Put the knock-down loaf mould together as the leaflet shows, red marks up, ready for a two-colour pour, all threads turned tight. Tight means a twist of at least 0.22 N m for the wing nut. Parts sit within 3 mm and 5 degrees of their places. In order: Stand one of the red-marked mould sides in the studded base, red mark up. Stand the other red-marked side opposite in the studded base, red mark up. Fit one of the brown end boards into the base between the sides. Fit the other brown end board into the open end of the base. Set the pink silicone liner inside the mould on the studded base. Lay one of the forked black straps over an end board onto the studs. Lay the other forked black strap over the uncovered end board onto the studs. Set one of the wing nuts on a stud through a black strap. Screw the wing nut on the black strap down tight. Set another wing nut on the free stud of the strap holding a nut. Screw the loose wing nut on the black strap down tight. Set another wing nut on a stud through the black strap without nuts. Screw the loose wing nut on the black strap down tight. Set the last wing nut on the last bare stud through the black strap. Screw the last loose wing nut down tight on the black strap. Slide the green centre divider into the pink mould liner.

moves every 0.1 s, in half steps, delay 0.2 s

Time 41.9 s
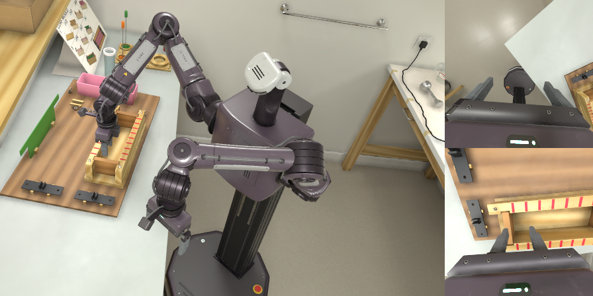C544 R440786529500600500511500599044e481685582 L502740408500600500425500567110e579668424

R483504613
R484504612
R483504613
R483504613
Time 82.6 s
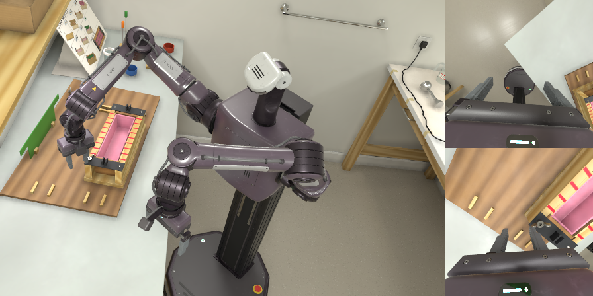C544 R419788507501600500578499562046e463690561 L502740408500600500425500567110e579668423

R513498544
R530498528
R540498511
R541498488
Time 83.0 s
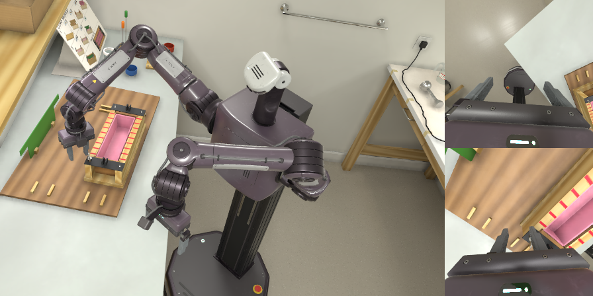C544 R418788516500600500579500562045e465692569 L502740408500600500425500567110e579668423

R535498467
R523498454
R510498449
R492498458
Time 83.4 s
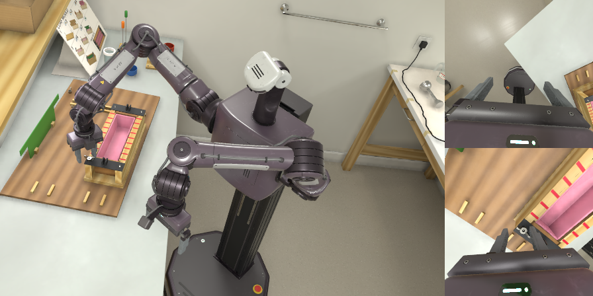C544 R426788513500600500578500562045e466693571 L502740408500600500425500567110e579668423

R477498473
R468498492
R465498516
R472498536
